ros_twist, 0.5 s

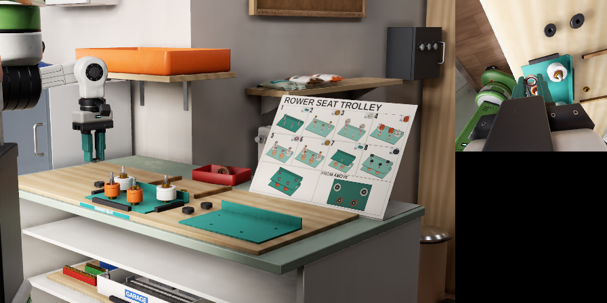R 730 -126 121, 0 0 -100, 60 -80 0, 25. Base. Camera -1092 -309 449, 98 -9 -17, -9 -100 0

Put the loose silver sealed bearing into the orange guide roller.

twist: {linear: {x: -0.095, y: -0.084, z: -0.023}, angular: {x: 0.00, y: 0.00, z: 0.00}}
gripper: {position: 0.014}
cmd_vel: {linear: {x: 0.000, y: 0.000}, angular: {z: 0.000}}
